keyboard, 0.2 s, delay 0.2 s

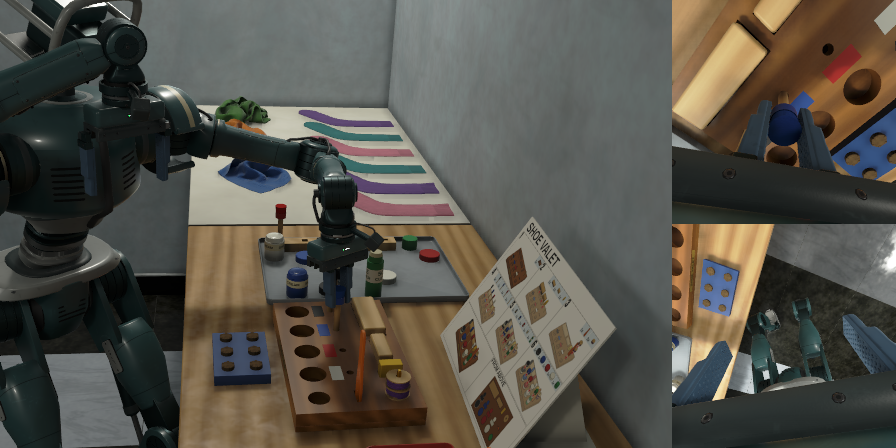R -293 461 1233, 0 100 0, -75 0 -66, 110. L 45 756 1440, 6 100 -7, -77 0 -63, 25. Base. Camera 859, 2 39 92, 100 -5 0

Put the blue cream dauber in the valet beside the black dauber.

L> z21
